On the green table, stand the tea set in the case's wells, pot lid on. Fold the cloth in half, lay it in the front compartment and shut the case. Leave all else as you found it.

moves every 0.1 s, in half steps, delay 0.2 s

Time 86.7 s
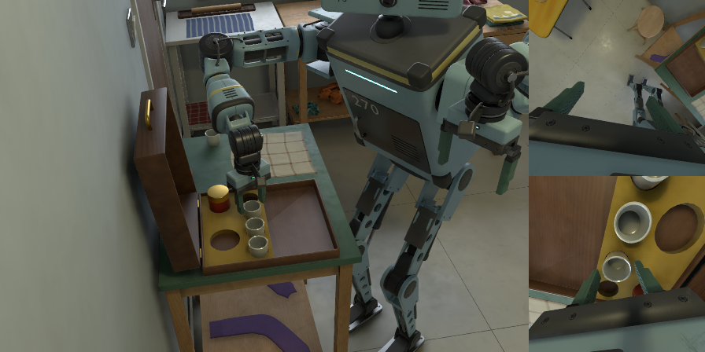C537 R477733534499600500420500439061e456652604 L586650443499600500437499578110e658612466

R476488599e493484604
R476494599e500494604
R474498600e506502607
R472500600e514508614
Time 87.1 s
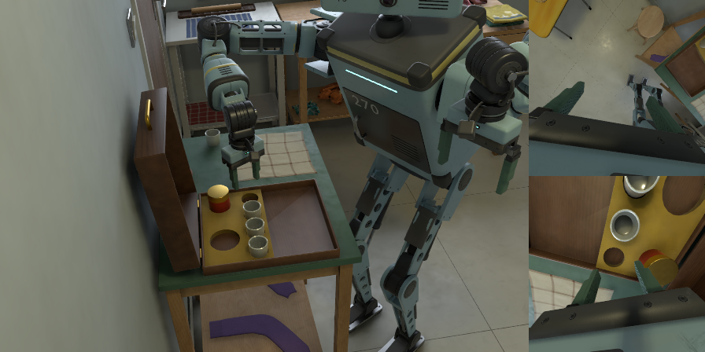C537 R472729555499600500420499440061e455649626 L586650444499600500437499578110e658612466

R470500598e522510614
R468500597e530512612
R468502597500500498505e539514608
R463498596
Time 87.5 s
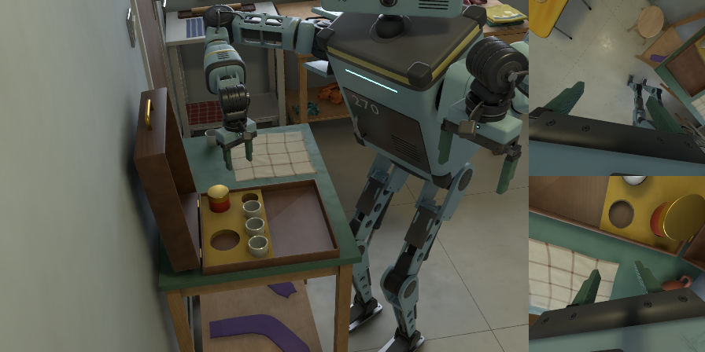C537 R466729577500600500420500440061e460652651 L586651444499600500437499578110e658612466

R461498594
R458500593
R456502591
R454502592
